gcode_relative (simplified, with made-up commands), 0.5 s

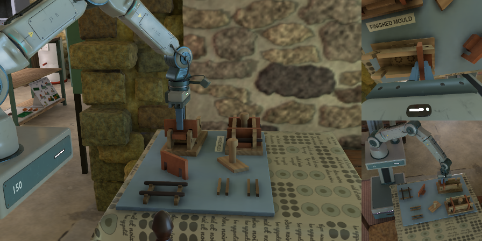R 419 511 832, 0 0 -100, -7 -100 0, 11. Camera 651 -784 1249, -17 94 -29, 99 17 -3

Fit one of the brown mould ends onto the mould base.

G91 G1 X-0.1 Y0.0 Z-28.2 A0.0 B0.0 C0.0 S0.2
